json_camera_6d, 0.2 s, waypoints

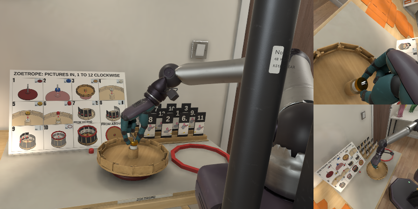R -75 114 887, -8 96 25, -95 1 -31, 7, tips 7 32 124, 16 62 125, 7 45 69, -10 41 62, -21 40 57. Base. Camera 460, 8 -96 -26
{"arm": {"position": [-0.075, 0.114, 0.887], "rotation": [0.304, 0.266, -0.915, -0.950, 0.007, -0.313], "gripper": 0.007, "thumb": [0.007, 0.032, 0.124], "index": [0.016, 0.062, 0.125], "middle": [0.007, 0.045, 0.069], "ring": [-0.010, 0.041, 0.062], "little": [-0.021, 0.040, 0.057]}, "base": [0.000, 0.000, 0.000]}

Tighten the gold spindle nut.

{"arm": {"position": [-0.073, 0.114, 0.884], "rotation": [0.302, 0.263, -0.916, -0.950, 0.008, -0.311], "gripper": 0.014, "thumb": [0.014, 0.025, 0.125], "index": [0.015, 0.067, 0.125], "middle": [0.007, 0.045, 0.069], "ring": [-0.010, 0.041, 0.063], "little": [-0.021, 0.040, 0.057]}, "base": [0.000, 0.000, 0.000]}
